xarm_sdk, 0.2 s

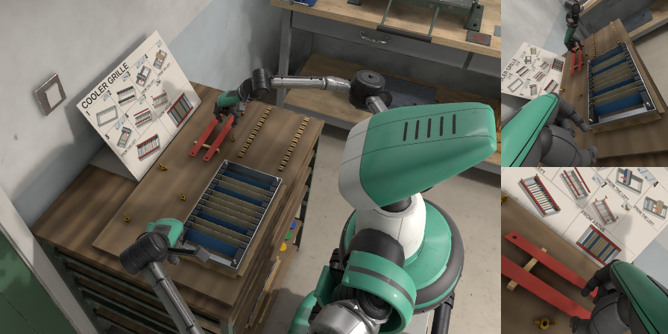R 622 -304 67, 3 -1 -100, 100 0 3, 19, tips 15 23 125, 15 70 125, 6 44 75, -10 40 66, -21 39 60. L 471 257 200, 0 -6 -100, -33 94 -6, 12, tips 15 -28 124, 15 -66 126, 7 -44 74, -10 -40 66, -21 -39 60. Base. Camera 121 662 1080, 26 -60 -75, -91 -40 1
right.set_servo_cartesian([622.5, -304.2, 66.5, 178.2, 0.3, 90.0])
right.set_gripper_position(164)
right.move_thumb(14.8, 23.3, 124.7)
right.move_index(15.0, 70.0, 125.0)
right.move_middle(6.2, 43.6, 74.5)
right.move_ring(-9.9, 40.0, 66.3)
right.move_little(-21.5, 39.2, 59.7)
left.set_servo_cartesian([470.7, 256.8, 200.2, -176.8, -1.0, -160.6])
left.set_gripper_position(108)
left.move_thumb(15.1, -27.6, 124.2)
left.move_index(15.0, -66.2, 125.5)
left.move_middle(6.6, -43.6, 74.2)
left.move_ring(-9.9, -40.5, 65.6)
left.move_little(-21.4, -39.3, 59.7)
base.move(0.0, 0.0, 0.0)

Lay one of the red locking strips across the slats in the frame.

right.set_servo_cartesian([622.7, -304.2, 61.1, 178.2, 0.3, 90.1])
right.set_gripper_position(160)
right.move_thumb(14.4, 23.0, 124.0)
right.move_index(14.7, 70.1, 125.0)
right.move_middle(6.1, 43.7, 74.7)
right.move_ring(-9.9, 40.0, 66.4)
right.move_little(-21.3, 39.3, 59.6)
left.set_servo_cartesian([470.8, 256.9, 200.2, -176.8, -1.0, -160.6])
left.set_gripper_position(109)
left.move_thumb(15.3, -27.2, 124.2)
left.move_index(14.8, -65.9, 125.5)
left.move_middle(6.6, -43.9, 73.8)
left.move_ring(-9.9, -40.6, 65.6)
left.move_little(-21.2, -39.3, 59.8)
base.move(0.1, 0.1, 0.0)
